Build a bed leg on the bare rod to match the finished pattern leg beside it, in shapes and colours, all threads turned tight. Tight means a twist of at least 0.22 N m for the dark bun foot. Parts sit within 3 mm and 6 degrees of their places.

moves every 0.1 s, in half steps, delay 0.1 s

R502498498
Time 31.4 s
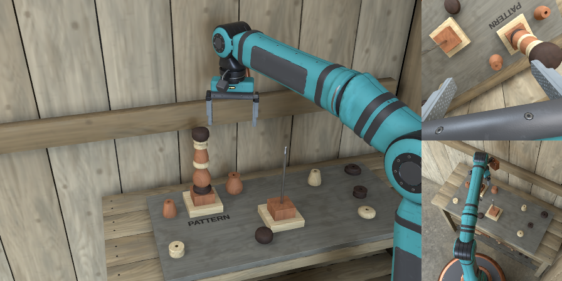C529 R511632511500600500401500512110

E508503
E529509
E560519
E594530
E624540
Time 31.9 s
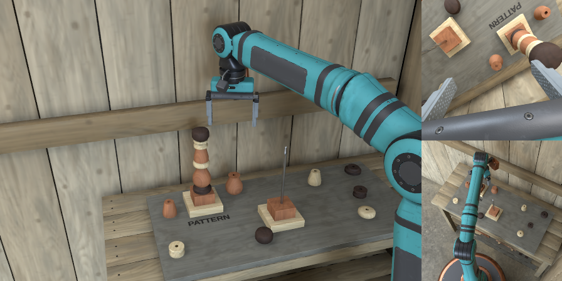C529 R511632511500600500401500512110

E646548
E658552
E659552
E648548
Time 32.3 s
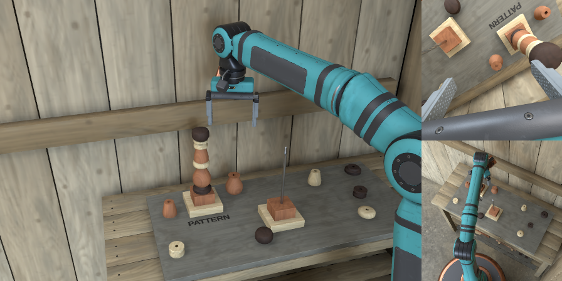C529 R511632511500600500401500512110

E627541
E596531
E560519
hold
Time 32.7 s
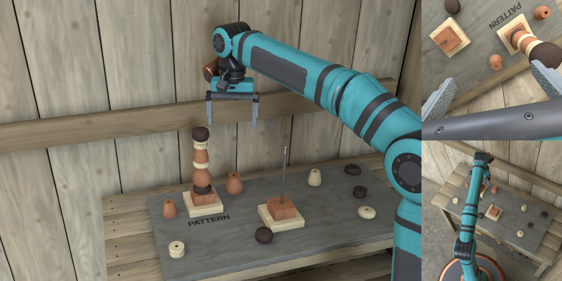C529 R511632511500600500401500512110

hold
hold
hold
hold
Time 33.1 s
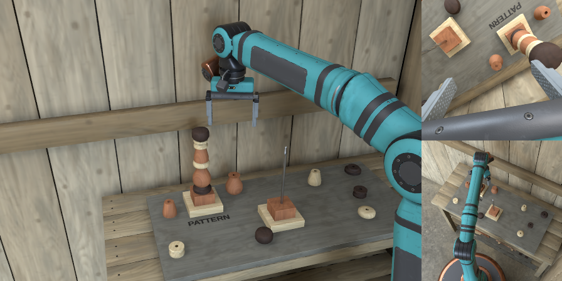C529 R511632511500600500401500512110

hold
R519506504498508500470
R535516510494518501500
R559528518490530503500
R572536523489538504500
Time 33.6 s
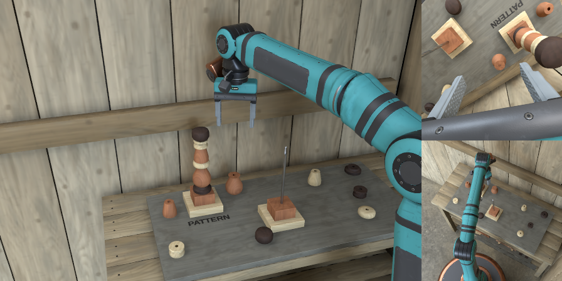C529 R514634512500600498402500518080

R580542526487542504500
R581544526487544505500
R580544528487544505500
R581542530489544505500
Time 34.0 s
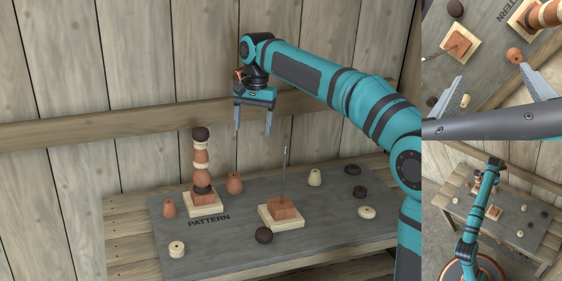C529 R527642517495599490409500542080

R580542529490544506500
R580544529489544509500
R581544529490544510500
R580544530489544510500
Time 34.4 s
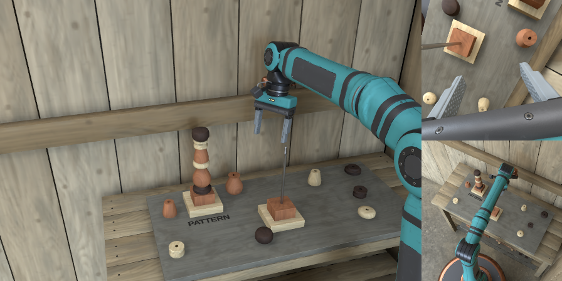C529 R541649522487598485423500564080

R580542532491544509500
R580544531490544509500
R579542532493542511500
R580544534493542511500
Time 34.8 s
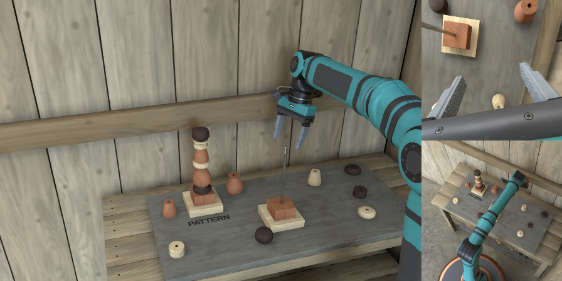C529 R554657528477596484443500582080

R581544536496544512500
R580544537495544512500
R581544538496544513500
R582542538497544513500
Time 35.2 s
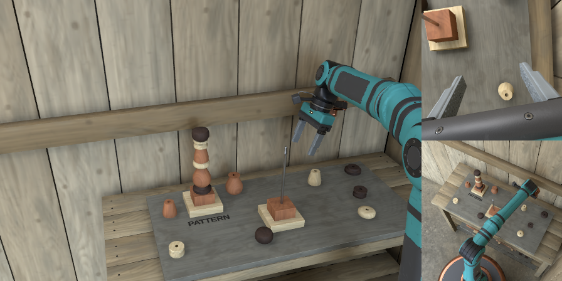C529 R568666535466593488467500594080

R585544541498544513500
R587544543500544513500
R587544544499544514500
R586546547501544514500
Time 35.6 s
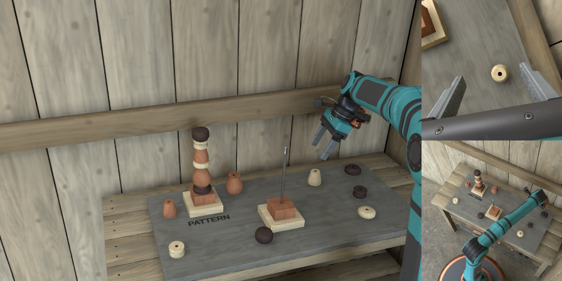C529 R583673542456590497493500600080

R586544547501544513500
R586544546502544513500
R589544546503544513500
R589544547505544513500
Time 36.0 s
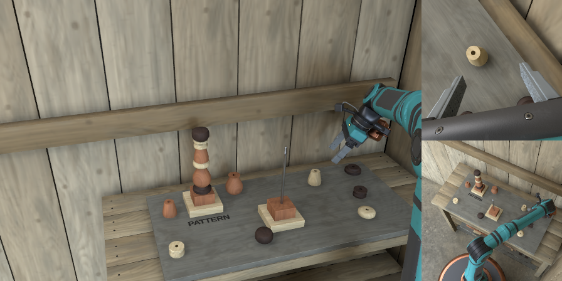C529 R598682550449586510519500598080

R589544546506544513500
R585546546506542511500
R569546538505536510500
R552540529504528507500
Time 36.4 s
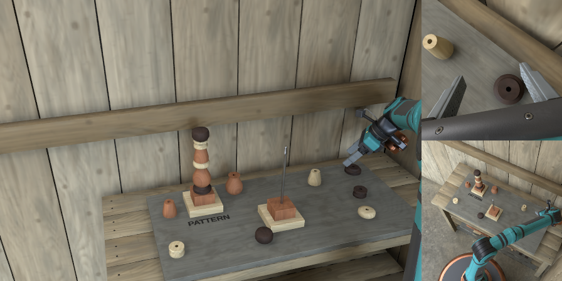C529 R613690559447581526544500590080

R528526514503518505500
hold
R502502500
hold
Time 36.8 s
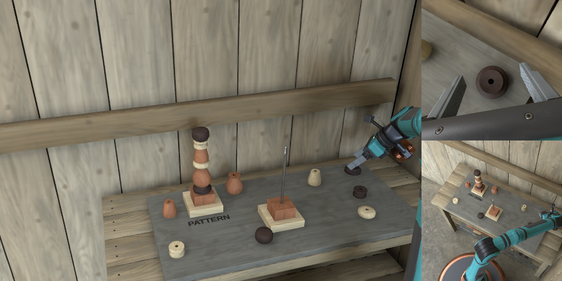C529 R618695562447579532553501585080

hold
hold
R498496498
R496494498
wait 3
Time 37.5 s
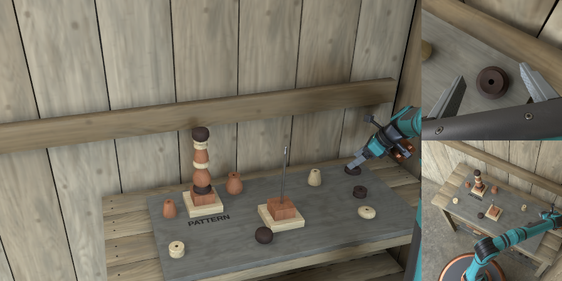C529 R618694562448579532553500585080

R496518496
R495536493
R495542493
R496530496
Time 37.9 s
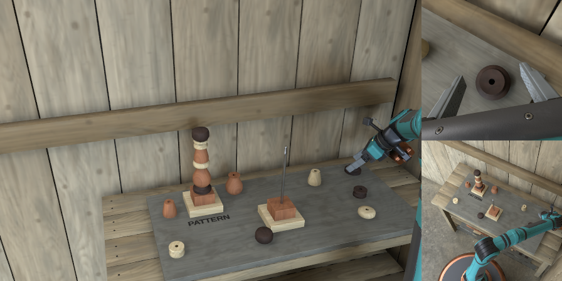C529 R617698561448579532553500585080

R498514498
hold
hold
R500498498502500500460
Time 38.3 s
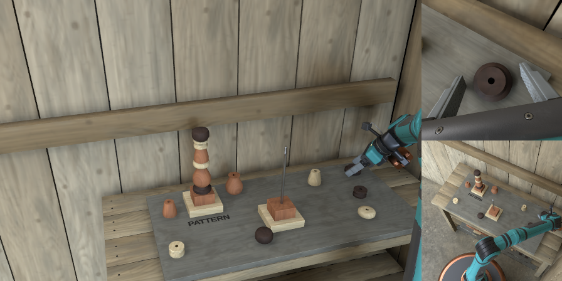C529 R617701561448579532553500585080

R500498498502500500460
R500498498500500500464
hold
R496492498
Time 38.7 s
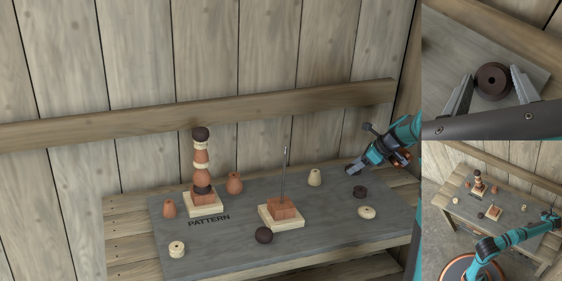C529 R617701561447579533553500585054

R491472491500496500500
R482448482500492500500
R464424460500490500500
R445414440500492500500
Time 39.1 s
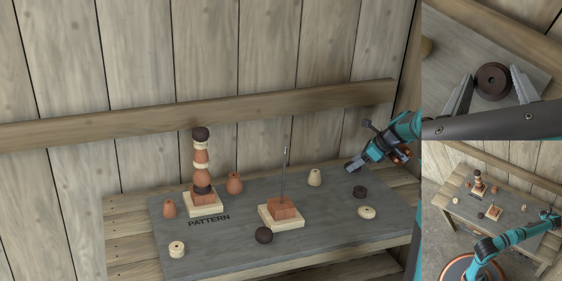C529 R616696559447579531550500586054

R429412423502494500500
R422416415
R419422412500494500500
R419424412500494500500
